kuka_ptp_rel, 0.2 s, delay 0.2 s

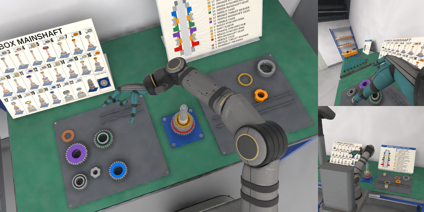R joints 25 47 41 78 47 66 -41, 511 215 236, -56 68 -48, 73 67 10, 61, tips 13 -11 103, 13 89 104, 5 36 62. Torso joints 508. Base. Camera 151 165 983, 41 -9 -91, -31 -95 -5

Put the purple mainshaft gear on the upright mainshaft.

PTP_REL {A1 -5.85, A2 5.88, A3 -0.84, A4 -5.26, A5 -1.75, A6 -2.01, A7 -1.14}
GRIP(60.9)
